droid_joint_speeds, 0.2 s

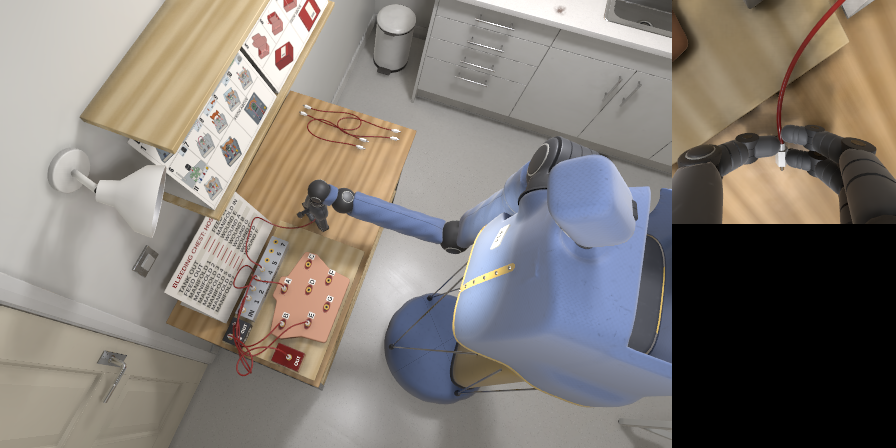R joints 9 0 -8 100 1 -104 44, 718 -157 841, 9 1 -100, 79 -61 7, 3, tips 0 -16 159, 15 6 161, -15 13 160. Torso joints 915. Base. Camera 389 439 2438, 14 -35 -93, -93 -37 0

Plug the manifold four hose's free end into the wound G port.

[0.00, 0.00, 0.00, 0.00, 0.00, 0.00, 0.00, 1.00, 0.000, 0.000, 0.000, 0.000, -0.007, -0.003, 0.000, 0.000, 0.000, 0.000, 0.000, 0.000, 0.00]
